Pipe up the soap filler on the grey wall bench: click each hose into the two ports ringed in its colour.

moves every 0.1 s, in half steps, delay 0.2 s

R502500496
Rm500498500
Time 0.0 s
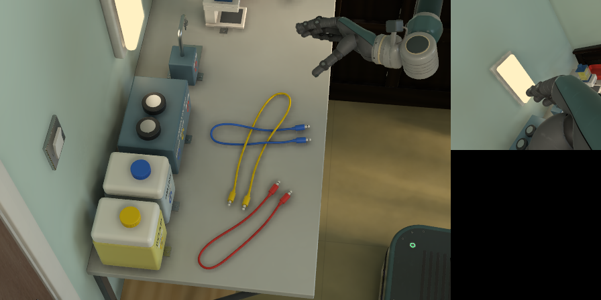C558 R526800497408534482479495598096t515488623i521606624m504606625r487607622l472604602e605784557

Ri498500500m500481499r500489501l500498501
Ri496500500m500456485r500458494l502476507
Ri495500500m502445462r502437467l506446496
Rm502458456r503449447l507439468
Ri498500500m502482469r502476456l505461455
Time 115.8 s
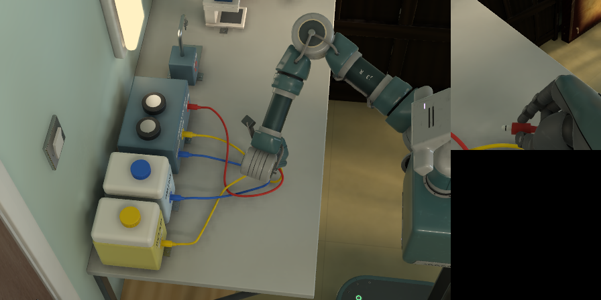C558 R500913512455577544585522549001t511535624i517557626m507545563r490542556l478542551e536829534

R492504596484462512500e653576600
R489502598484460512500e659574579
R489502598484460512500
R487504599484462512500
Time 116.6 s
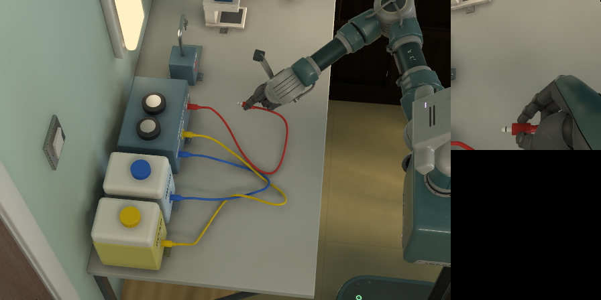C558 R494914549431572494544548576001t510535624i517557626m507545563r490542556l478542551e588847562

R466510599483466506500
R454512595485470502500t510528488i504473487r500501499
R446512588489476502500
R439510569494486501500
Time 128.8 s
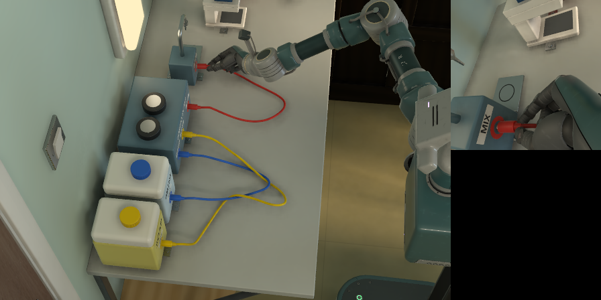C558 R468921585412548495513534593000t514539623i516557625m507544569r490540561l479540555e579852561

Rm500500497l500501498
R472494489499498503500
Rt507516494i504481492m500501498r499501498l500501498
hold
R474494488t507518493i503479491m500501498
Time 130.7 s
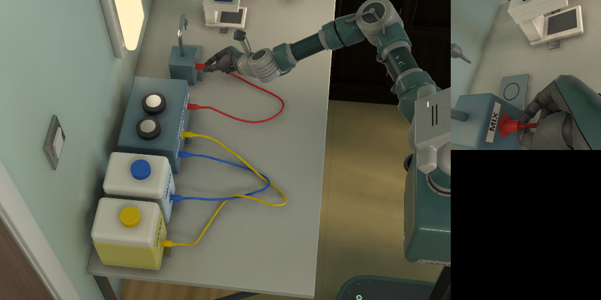C558 R465920584412548496515534593000t512539623i516558625m507544569r490541562l478540555e576852560

R503498498
R505498497
R507498496
hold
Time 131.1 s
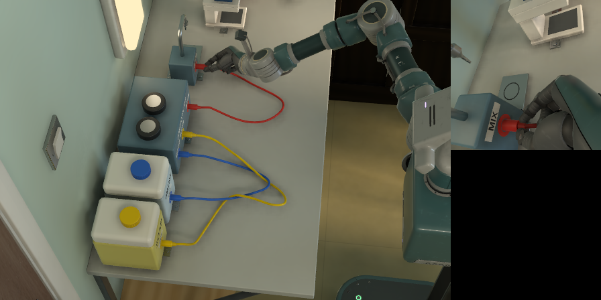C558 R465920584412547495513534593000t513538623i516558625m507544569r490541562l478540556e578852561

Rt503507498i502491498
Rt503508498i502490497r500500499
Rt503510497i502489496m500500499l501500499
Rt502511497i501488496r500500498
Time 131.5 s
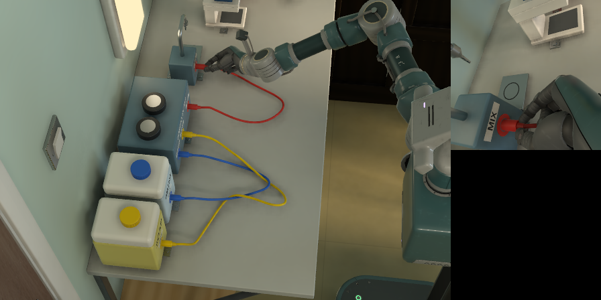C558 R466920584412547495512534593000t514538624i516558625m507544569r490541562l478540556e579852561

Rt502509497i501490496r500500499
R507496496t502500499i500498499m500500502r500500502l500500502
R514492496t501491500i499506500m500499504r500500504l500499503
R530480496t501488500i499509500m500499504l501498503
R546462496t500489501i499510500m500499503r500500503l501499502
R560446495i499506501m499500502r500500502l500500502
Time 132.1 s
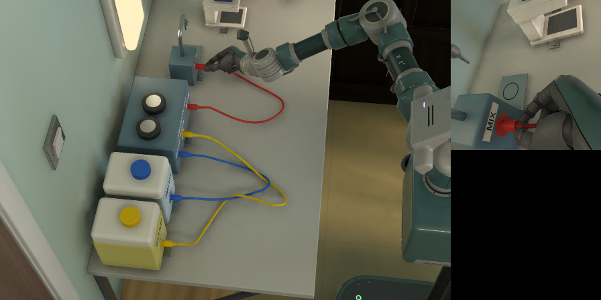C558 R467920584412547495512534593000t515537623i516559625m507544570r490541562l479539556e580852561

R568436492i500502500
R573426489m500501501r500499501
R573422486
R571418486
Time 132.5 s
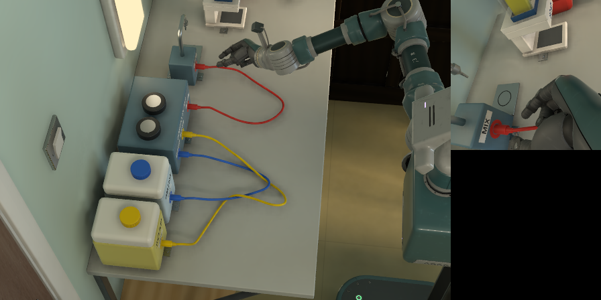C558 R478911584412547495513534593014t515526624i515568626m506543573r490541565l479538559e595851563

R566420486e586520484
R559426486e574524484
R548436487e558526484
R540448490e541514487
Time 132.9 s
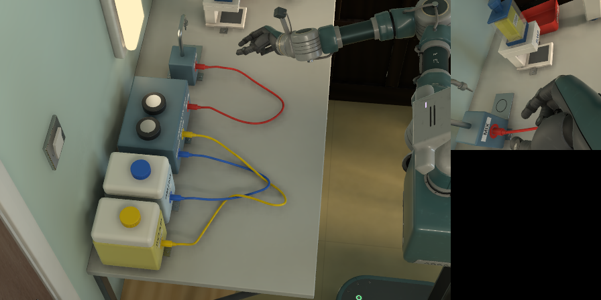C558 R492895582412547495513534593015t515526624i515568625m507544574r490540566l478539559e613853561

R528464492e529512490
R515484493e516502495
Re503502498
hold
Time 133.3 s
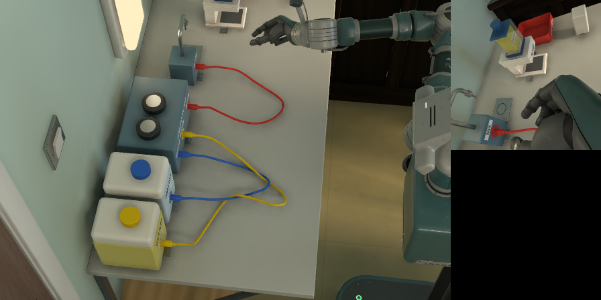C558 R500884580412547495513534593015t515526624i515568625m507544574r490540566l478539559e622857558

R499496498
hold
hold
hold
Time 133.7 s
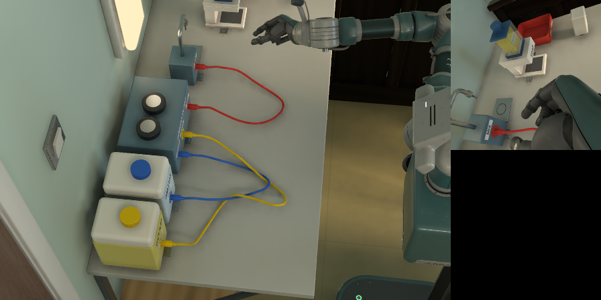C558 R501884580412547495512534593015t515526624i515568625m507544574r490540566l478539559e623857558

hold
hold
hold
hold
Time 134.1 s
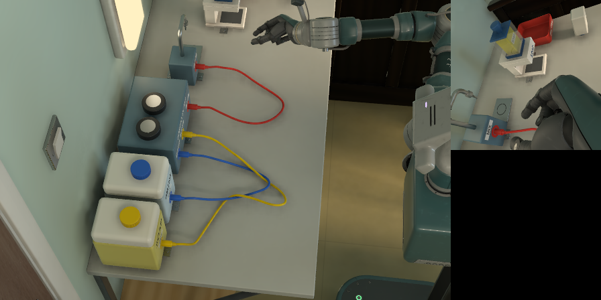C558 R501884580412547495512534593015t515526624i515568625m507544574r490540566l478539559e623857558

hold
hold
hold
hold
